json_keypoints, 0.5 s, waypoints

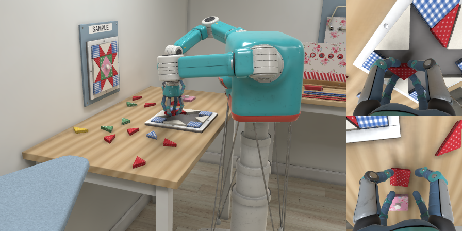R 372 -369 58, -1 0 -100, 38 -92 0, 61, tips 0 -37 123, 38 0 123, 0 37 123, -38 0 123. L 361 -100 45, 0 -1 -100, -31 -95 1, 29, tips 0 19 121, 20 0 122, 0 -23 123, -23 0 122. Base. Camera 265 1468 535, 5 -95 -31, -100 -6 1
{"right": {"points": [372.5, -369.1, 178.3, 356.2, -331.4, 58.4, 387.5, -406.7, 58.2], "thumb": [0.0, -37.4, 123.4], "index": [37.9, 0.0, 123.5], "middle": [0.0, 37.4, 123.2], "ring": [-38.1, 0.0, 122.8]}, "left": {"points": [360.6, -98.9, 164.6, 353.2, -122.9, 44.7, 368.2, -76.5, 44.4], "thumb": [0.0, 19.1, 121.1], "index": [19.7, 0.0, 121.6], "middle": [0.0, -23.1, 122.5], "ring": [-22.7, 0.0, 122.5]}, "base": [0.0, 0.0, 0.000]}

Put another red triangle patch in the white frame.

{"right": {"points": [372.7, -369.0, 178.1, 356.5, -331.4, 58.2, 387.8, -406.5, 58.0], "thumb": [0.0, -37.2, 123.4], "index": [37.8, 0.0, 123.5], "middle": [0.0, 37.3, 123.3], "ring": [-37.1, 0.0, 122.8]}, "left": {"points": [361.7, -100.2, 157.9, 357.0, -116.9, 38.0, 367.4, -84.4, 37.9], "thumb": [-0.5, 1.6, 111.5], "index": [-6.3, -3.0, 106.6], "middle": [-4.0, 9.9, 100.5], "ring": [10.4, -3.0, 100.9]}}
